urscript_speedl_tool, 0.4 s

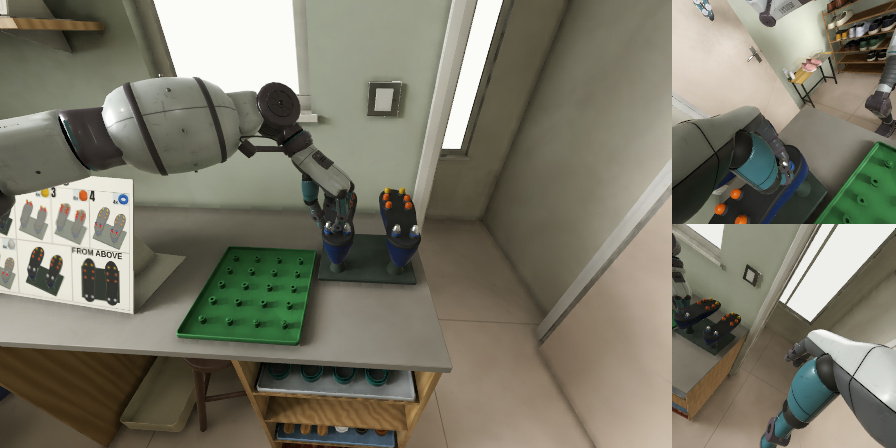R 449 46 202, 0 100 0, 5 0 100, 119, tips 21 -14 152, 30 130 154, 6 130 155. L -15 341 470, 2 100 1, -92 1 39, 2, tips 20 -42 153, 24 -73 154, 9 -56 79. Base. Head 3 36. Camera 515, 0 59 81, 100 0 0

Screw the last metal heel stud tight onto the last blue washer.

speedl(in_tool([0.000, 0.000, 0.000, 0.00, 0.00, 0.00]), a=5) # right
rq_move(0) # right
set_thumb([0.000, 0.000, 0.000]) # right
set_index([0.000, 0.000, 0.000]) # right
set_middle([0.000, 0.000, 0.000]) # right
speedl(in_tool([0.005, -0.004, 0.000, 0.01, 0.03, 1.84]), a=5) # left
rq_move(254) # left
set_thumb([0.000, 0.000, 0.000]) # left
set_index([0.000, 0.000, 0.000]) # left
set_middle([0.000, 0.000, 0.000]) # left
set_base([0.000, 0.000, 0.000])
set_head([0.00, 0.00])
